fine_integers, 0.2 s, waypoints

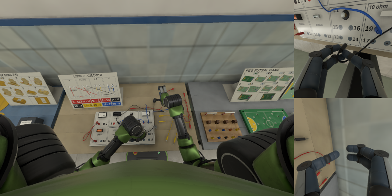R 537 -96 194, 88 22 -41, 42 2 91, 15, tips 0 -17 129, 12 16 131, -12 15 130. L 206 93 124, -11 38 -92, -9 -93 -37, 0, tips 0 5 142, 12 -14 147, -12 1 142. Base. Head 0 62. Camera 95 0 905, 47 0 -88, 0 -100 0
53699,-9579,19372,14267,16888,11596,1502,0,-1658,12913,1151,1574,13058,-1152,1533,13032,20564,9281,12389,-27524,876,1790,0,0,520,14223,1151,-1396,14666,-1152,57,14152,0,0,0,-3,10821

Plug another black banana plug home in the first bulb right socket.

53339,-10203,18027,9477,19770,11085,1527,0,-1671,12900,1152,1499,13077,-1151,1539,13042,20463,9447,10951,-27474,821,1842,0,0,-1616,12918,1152,1066,13524,-1152,934,13680,2,-3,-2,-8,10822
